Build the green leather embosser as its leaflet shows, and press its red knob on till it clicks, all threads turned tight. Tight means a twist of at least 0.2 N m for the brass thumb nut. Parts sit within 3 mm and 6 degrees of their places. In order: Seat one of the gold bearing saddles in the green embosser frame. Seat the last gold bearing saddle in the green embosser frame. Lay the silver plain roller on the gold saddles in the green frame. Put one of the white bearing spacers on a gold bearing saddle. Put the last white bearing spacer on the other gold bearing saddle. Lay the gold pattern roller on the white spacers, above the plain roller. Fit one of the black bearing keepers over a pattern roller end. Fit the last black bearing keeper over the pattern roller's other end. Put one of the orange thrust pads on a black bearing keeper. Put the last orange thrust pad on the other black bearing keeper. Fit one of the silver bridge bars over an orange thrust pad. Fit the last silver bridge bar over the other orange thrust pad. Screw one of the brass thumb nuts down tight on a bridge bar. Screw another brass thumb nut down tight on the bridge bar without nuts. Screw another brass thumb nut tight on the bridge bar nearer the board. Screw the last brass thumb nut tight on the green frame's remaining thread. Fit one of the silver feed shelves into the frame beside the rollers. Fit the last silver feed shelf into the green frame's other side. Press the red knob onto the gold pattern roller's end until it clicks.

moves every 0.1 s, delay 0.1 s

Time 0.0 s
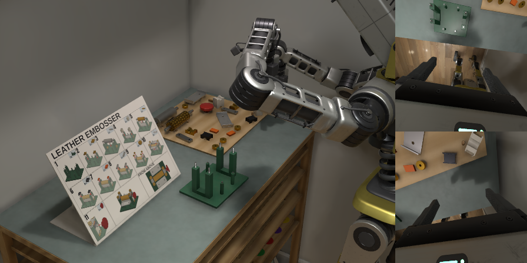C532 R573739691500600500563500578110e638711674 L548685595500600500563500578110e533641525

hold
R496496498
R490489494e492489503
R483481490e487481505
R478475487e481476503
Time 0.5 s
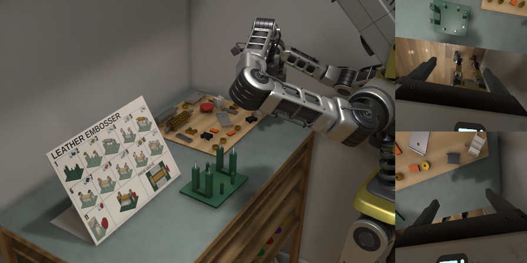C532 R569734688500600500563500578110e635706675 L548685595500600500563500578110e533641525

R475471485e477473499
R474470485e476471497
R475472485e476473494
R477475486e479474493
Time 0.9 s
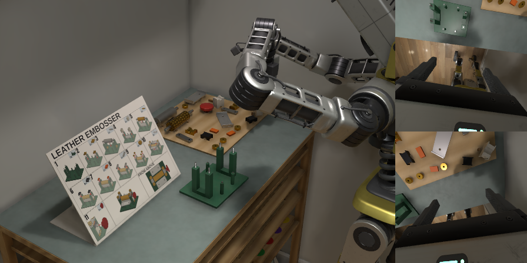C532 R558721682500600500563500578110e624694673 L548685595500600500563500578110e533641525

R482480489e485477495
R487486493e491480498
R493492496e496487500
hold
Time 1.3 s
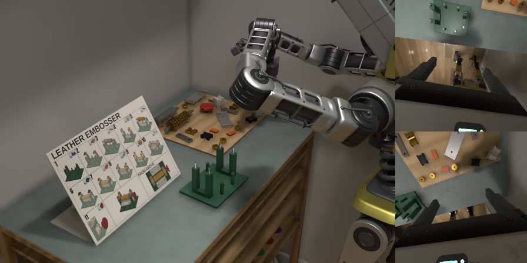C532 R552715678500600500563500578110e619686672 L548685595500600500563500578110e533641525

hold
hold
B500500503
B500500512
B500500524
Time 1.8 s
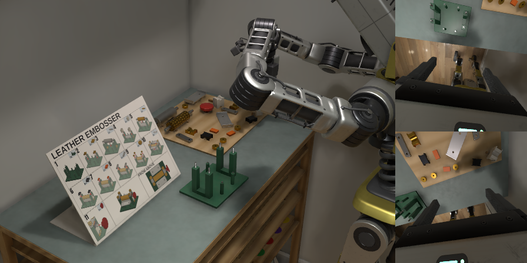C532 R551715677500600500562500579110e618686672 L547685593500600500562500579110e533641523

R499500499 B500500536
B500500547
R499499499 L500500499 B500500556
B500500564
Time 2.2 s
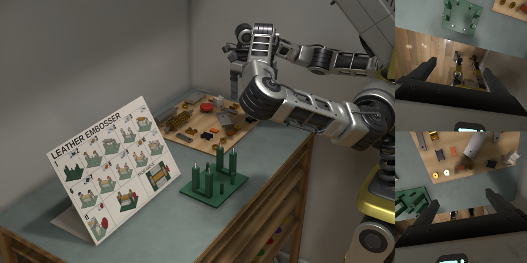C532 R536715663500600500550500586110e604685667 L545685580500600500550500586110e541641509

L500500499 B500500570
R500500499 L500500499 B500500574
B500500576
B500500576
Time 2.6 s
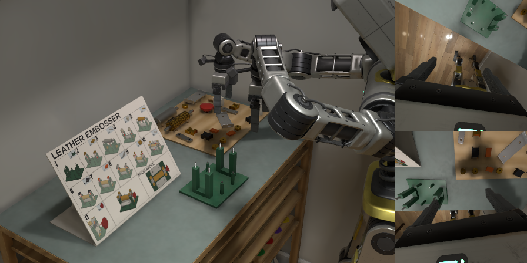C532 R518715636500600500530500595110e583685655 L545685557500600500530500595110e557641486

R500500500 B500500574
B500500570
B500500564
B500500557
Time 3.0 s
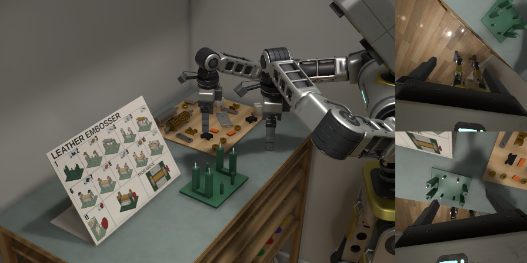C532 R507715607500600500509500600110e566685639 L550685535500600500509500600110e577641469

B500500548
R500500501 B500500538
B500500527
L499500501 B500500515
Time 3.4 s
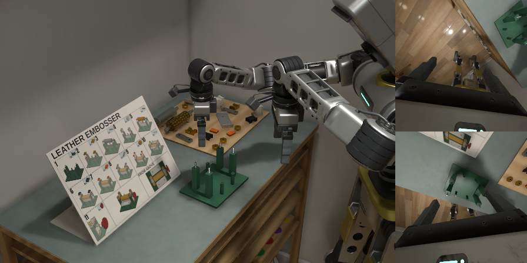C532 R503715590500600500497500600110e558685629 L555685524500600500496500600110e589641462

R500500502 L499500502 B502500508
B509500516
R499501500 L500500500 B519501533
B529501549
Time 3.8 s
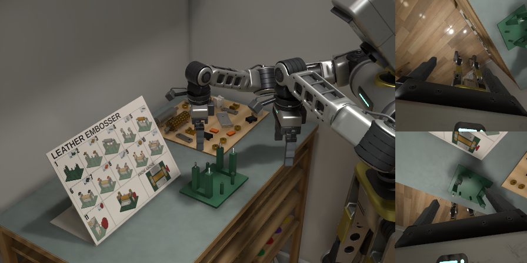C532 R499714582500600500491500600110e551685624 L554685519500600500491500600110e591641459

R499501497 L498501497 B534502559
B535502562
B533502557
B527501547
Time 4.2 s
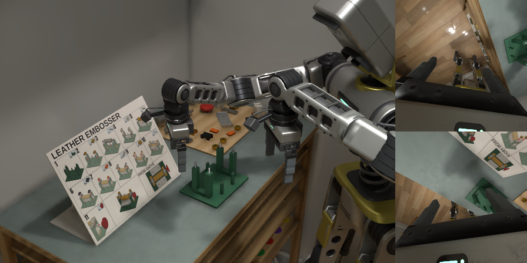C532 R484715553500600500473500596110e527685604 L549685501500600500473500596110e597641449

B517500531
B507500513
R501499503 L502499502
hold
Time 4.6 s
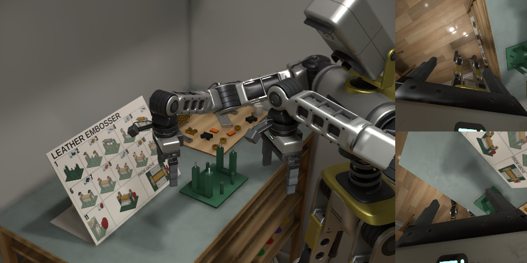C532 R480715543500600500468500595110e521685597 L548685495500600500467500595110e599641446

hold
L499500500
hold
hold
L500501500
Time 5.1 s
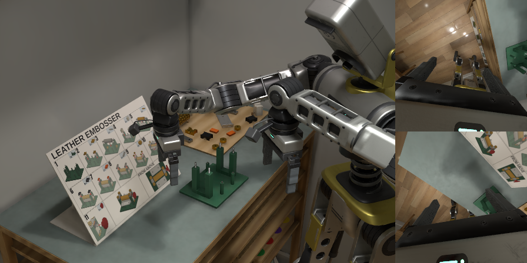C532 R480715544500600500468500595110e521686597 L548685496500600500468500595110e599641446

R500505500e500505500 L500505500e500505500
R500513500e500513500 L500512500e500513500
R500520500e500520500 L500520500e500519500
R500525500e500523500 L500525500e500522499
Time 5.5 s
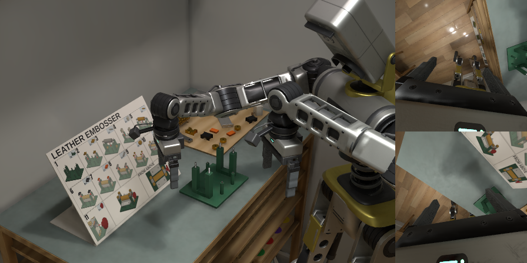C532 R480720544500600500468500595110e521691597 L548690496500600500468500595110e599646446

R500524500e500522501 L500524500e500522499
R500522500e500521500 L500522500e500521500
R500520500e500520500 L500520500e500521500
R500518500e500519500 L500518500e500519500
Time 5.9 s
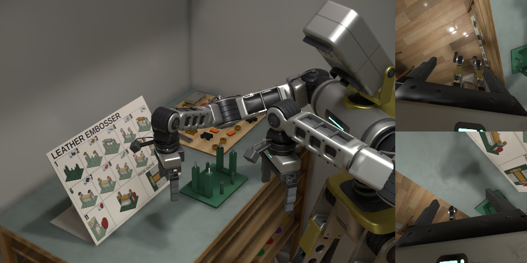C532 R480730544500600500468500595110e521700598 L548700496500600500468500595110e599656446

R500511500e499515499 L500512500e500515501
R500504500 L500504500
hold
hold
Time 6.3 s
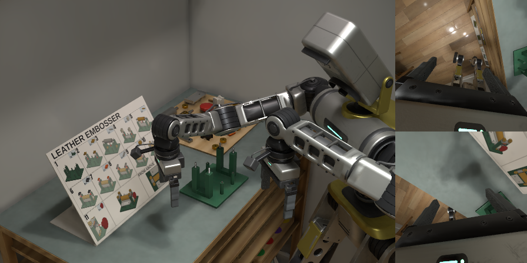C532 R480733544500600500468500595110e521704597 L548703496500600500468500595110e599660446

hold
hold
R502501512500501500500e497500516
R505502526500503500460e495501534
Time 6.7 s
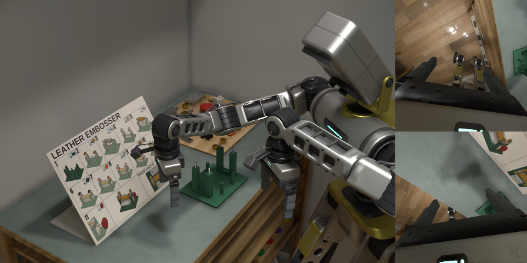C532 R480733545500600500468500595110e521704600 L548703495500600500468500595110e599660446

R508502544500506500460e496500553
R511504556500508500460e500495568
R513505563500510500460e506488574
R514505565500512499469e513481573
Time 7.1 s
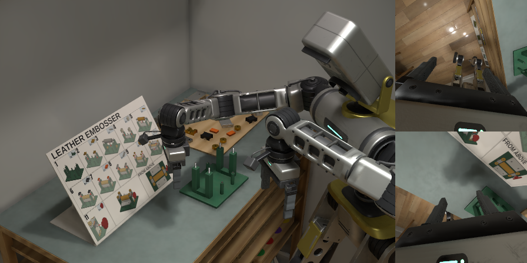C532 R485735568499600500479500598068e520702627 L548703496500600500468500595110e599660446

R514504566500514499500e520481568
R514504566500515499500e526488561
R513504566500515499500
R512505566500516499500
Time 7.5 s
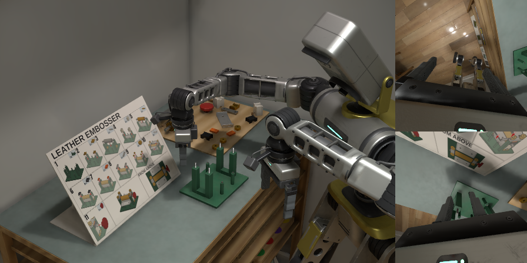C532 R490737597499600500501500600039e531697655 L548703496500600500468500595110e599660446

R510505566500516499500
R507506566500516499500
R504506566500516500500
R502507566501515500500
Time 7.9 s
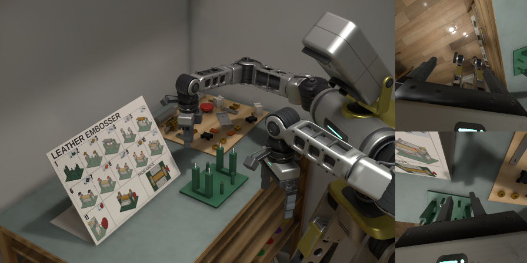C532 R493739626500600499526501597039e548694673 L548703496500600500468500595110e599660446

R501507566501514500500
R501507566500514500500
R501507566500513500500
R501508565500511500500
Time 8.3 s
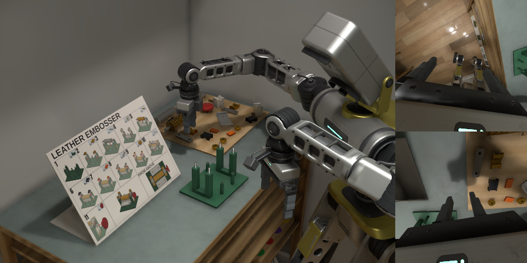C532 R494743655500600499545500589039e561691681 L548703496500600500468500595110e599660446

R501509560501509500500
R502511551501507500500
R501512534
R500513518
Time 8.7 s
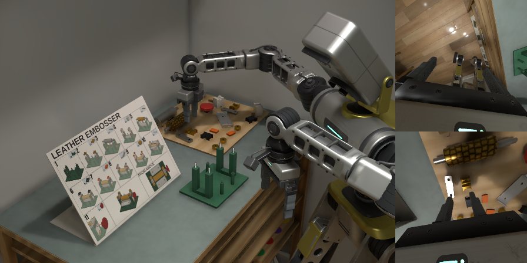C532 R494747677500600500554500584039e566689683 L548703496500600500468500595110e599660446

R500511506
R500507501
R500504500
R500502500500501500500
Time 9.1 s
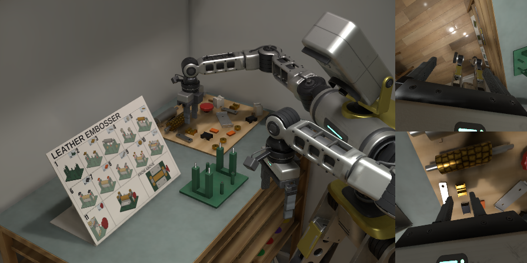C532 R494751679500600500554500584039e566689683 L548703496500600500468500595110e599660446

hold
R500500499500500500500
hold
hold
R500511501
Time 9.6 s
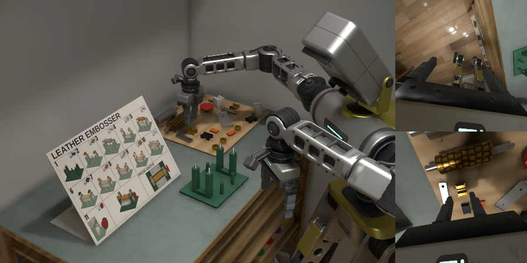C532 R494751679500600500555500584039e566689683 L548703496500600500468500595110e599660446

R500522501
R500523501
R500517500
R500511500
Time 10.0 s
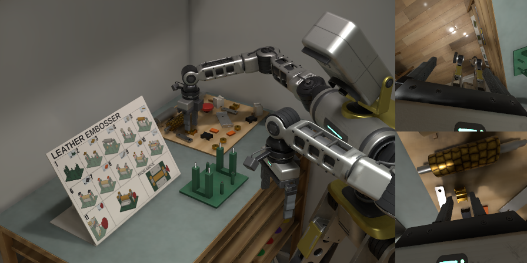C532 R494760679500600500555500584039e565690682 L548703496500600500468500595110e599660446

R500506500
R500503501
R500501500500500500461
hold
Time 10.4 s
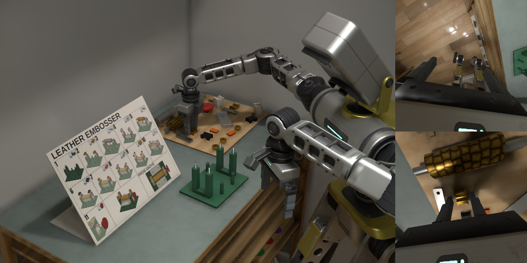C532 R494761679500600500555500584026e564691682 L548703496500600500468500595110e599660446

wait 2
R500498500
R501491499
R503483495
R509476480
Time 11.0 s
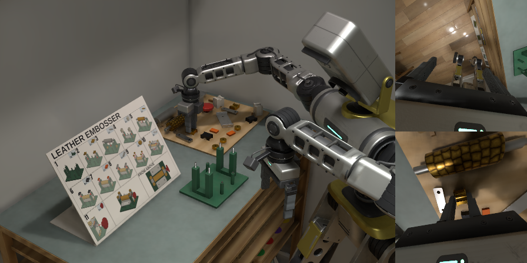C532 R494759678500600500555500584026e565690683 L548703496500600500468500595110e599660446

R515473464500501500500
R520473454
R522474449
R523474448499501499500
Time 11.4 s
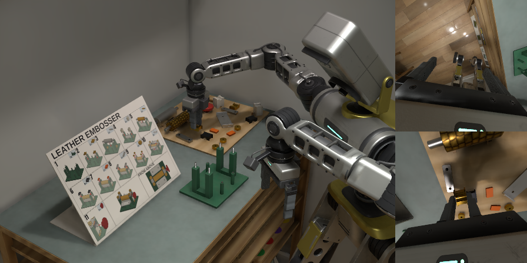C532 R501747662499600501555500583026e570686684 L548703496500600500468500595110e599660446

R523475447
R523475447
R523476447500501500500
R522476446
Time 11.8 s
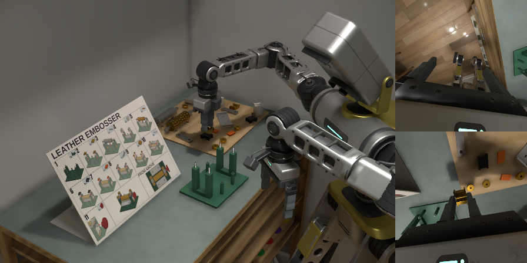C532 R512736640500600500556500583026e568687683 L548703496500600500468500595110e599660446

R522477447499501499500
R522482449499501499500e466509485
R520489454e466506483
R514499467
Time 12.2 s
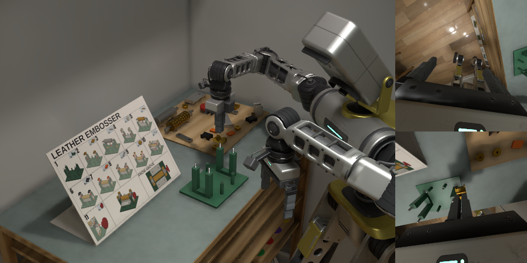C532 R521728617500600500557500582000e554691677 L548703496500600500468500595110e599659446

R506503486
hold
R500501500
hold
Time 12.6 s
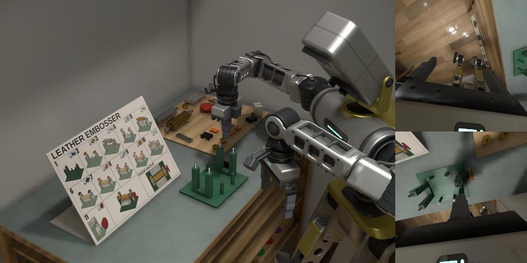C532 R524728612500600500557500582000e552692676 L548703496500600500468500595110e599660446

R500500500500500500539
hold
hold
hold
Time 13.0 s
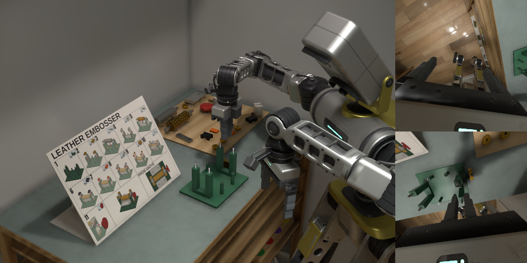C532 R524728612500600500557500582039e552692676 L548703496500600500468500595110e599660446

hold
hold
R492501508502494503500
R482503516504487506513
R472506524506477512500
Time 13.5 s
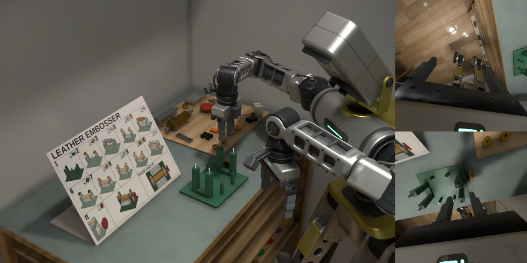C532 R522728614497600502552500585039e553691677 L548703496500600500468500595110e599660446

R465508530507467518500
R467509532505461522500
R476510530502458524500
R498510519499459525500e579475517
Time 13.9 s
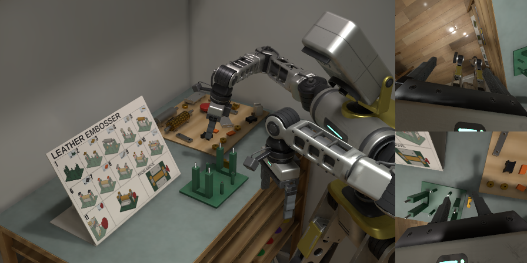C532 R508732626469595500504501600052e572685685 L548703496500600500468500595110e599660446

R520508506496460524500
R528505497493466519500
R526503493492474514500
R523502491492478511500e543497493
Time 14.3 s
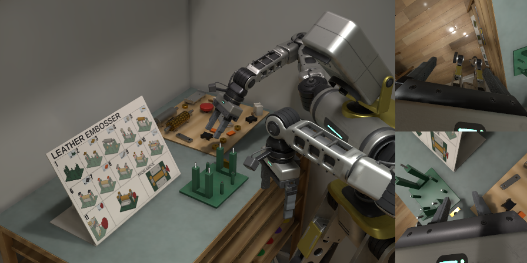C532 R515736629448580471451500587052e603677686 L549703496500600500468500595110e599660446

R522503492493479510500e534507493
R519510493493479510500e525520495
R515521493492479509500
R511525493492481507500
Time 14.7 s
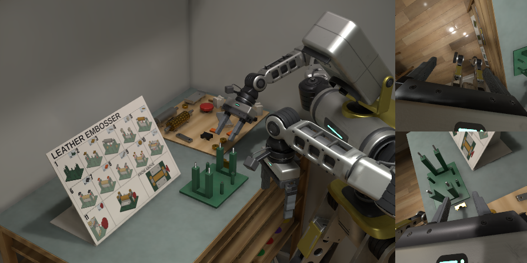C532 R524739626450568446427500568052e615685684 L548703496500600500468500595110e599660446

R507523495495488504500
R504519498498494502500
R501513500
R500508500
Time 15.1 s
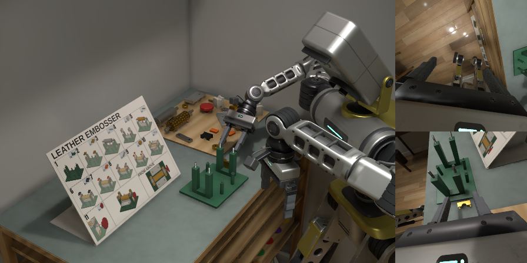C532 R526749624456560434417500556052e615692684 L548703496500600500468500595110e599660446

hold
hold
hold
R502512502
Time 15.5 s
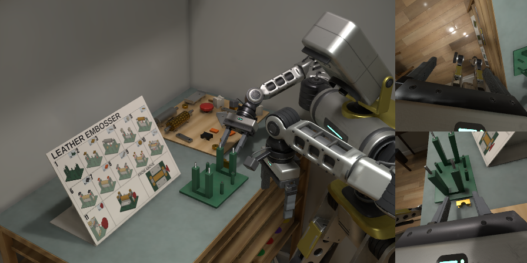C532 R526750624456561434417500556052e614692684 L548703496500600500468500595110e599660446

R503524503500501500500
R502524502
R501519501
R500513500
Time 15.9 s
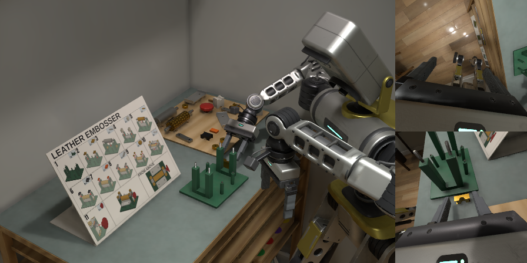C532 R527758625455561434417500556052e613696684 L548703496500600500468500595110e599660446

R500508501
R500503500
R501501500501500500460
R501500500501500500460
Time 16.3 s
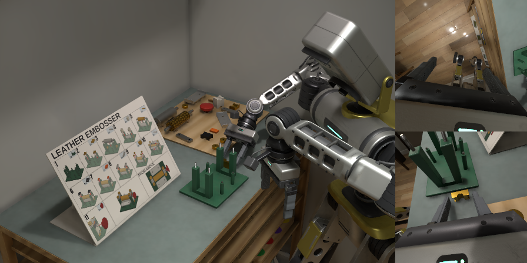C532 R527761625455561434417500556052e612696685 L548703496500600500468500595110e599660446

R500500500500500500460
R500500500500500500490
R500498500500500500490
R500491500500500500490
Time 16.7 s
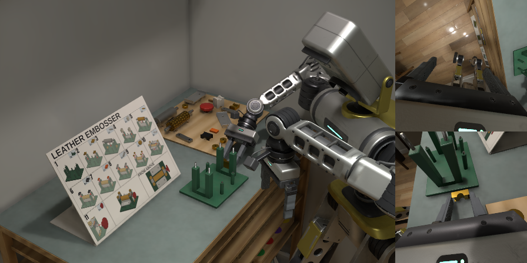C532 R527761625455561435418500557039e612696685 L548703496500600500468500595110e599660446

R499483501500500499500
R496475506504500497500
R492472513509501493500
R486481522515501489500
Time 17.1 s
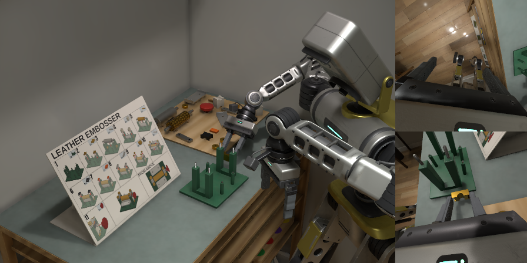C532 R526751628458568440418500557039e611688685 L548703496500600500468500595110e599660446

R481492529519501486500
R480499532521502485500
R482502531522502485500e459496503
R483503530522502485500e459504502
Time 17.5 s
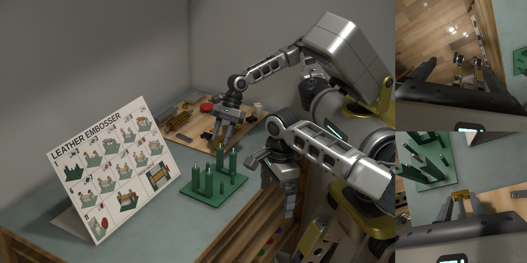C532 R518750641475590465419501559039e595681687 L548703496500600500468500595110e599660446

R484503530522502484500
R485503529522502483500
R485503529522502484500
R485502529522501484500
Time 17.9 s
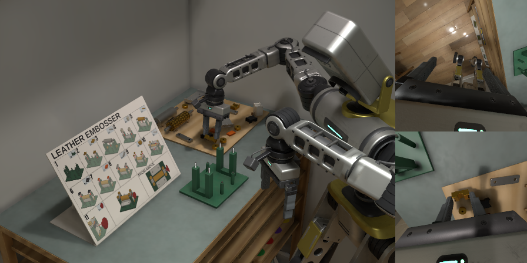C532 R511751654498600498421500561039e576685686 L548703496500600500468500595110e599660446

R486502530522501483500
R485502531522502483500
R483503531521502483500
R482506533520501483500
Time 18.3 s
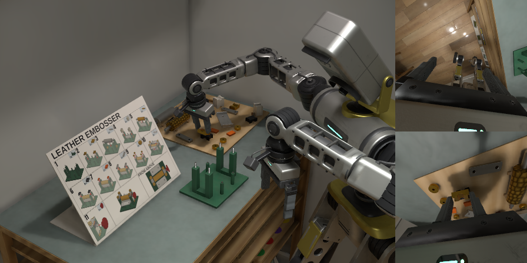C532 R504752667523593528423500564039e557693679 L548703496500600500468500595110e599660446

R482510532519501484500
R486514524514500489500
R491516515508499494500
R496514508
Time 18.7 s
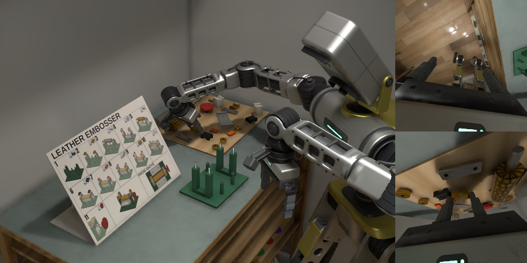C532 R498758677539580546424500565039e545700670 L548703496500600500468500595110e599660446

R499510503501500499500
R500507501
R500505500
R500505500
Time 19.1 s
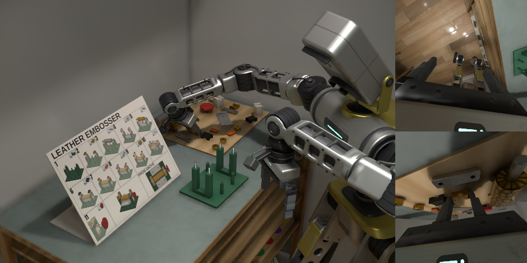C532 R497761678540579547424500565039e544701668 L548703495500600500468500595110e599659446

hold
hold
R500505500499499500513
hold
hold
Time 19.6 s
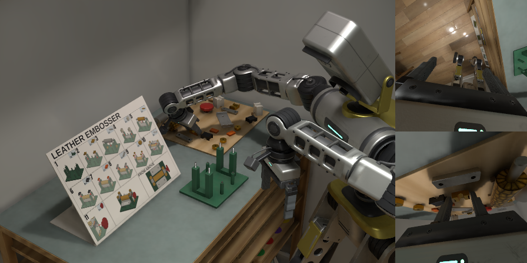C532 R497762678539579547423500564052e544701668 L548703496500600500468500595110e599660446

hold
R500495500
R500487500
R500483499498507503500
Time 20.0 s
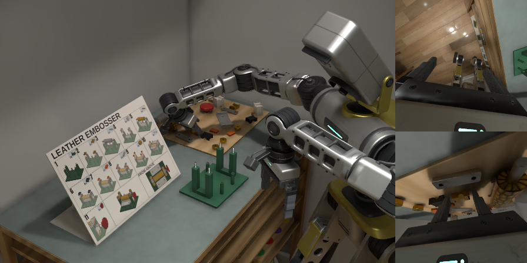C532 R497759678539579547423500564052e544700669 L548703496500600500468500595110e599660446

R501484497495520506500
R501487495492532510500
R500490494491539514500
R499491496493543517500
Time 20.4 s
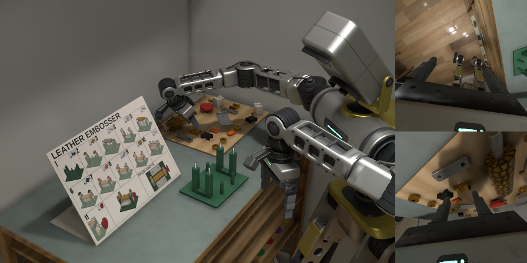C532 R498753676541589520457499590052e547698671 L548703496500600500468500595110e599660446

R498491497496544518500
R498491498499544518487
R499492501502544518500
R500492505504543518500
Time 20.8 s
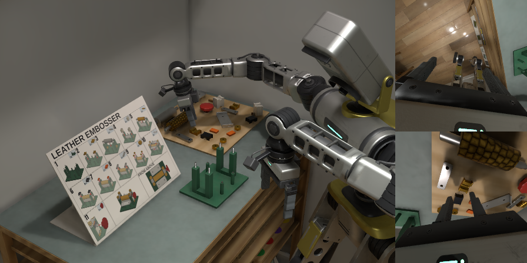C532 R497750675519598497523499597039e558693679 L548703496500600500468500595110e599660446

R501491507506541517500
R503496508506532512500
R504505506503516505500e514495506
R503510504501505501500e505501502
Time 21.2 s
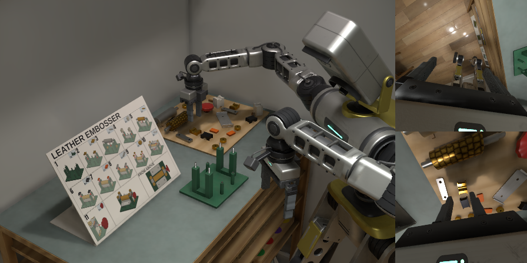C532 R498748678500600500564500577039e569686684 L548703496500600500468500595110e599660446

R501509502
R500506501
hold
hold
